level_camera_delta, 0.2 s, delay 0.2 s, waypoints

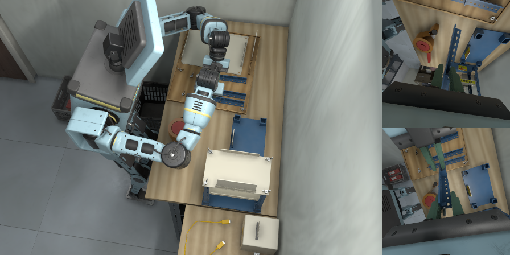R 52 1465 921, 8 96 28, 97 -1 -24, 22. L 66 1527 1013, -12 83 -54, 97 -1 -24, 17. Base. Camera 1778, -2 89 46, 100 2 0

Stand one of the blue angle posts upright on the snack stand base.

R520500480494481495478 L510490540508519489500 B500500501
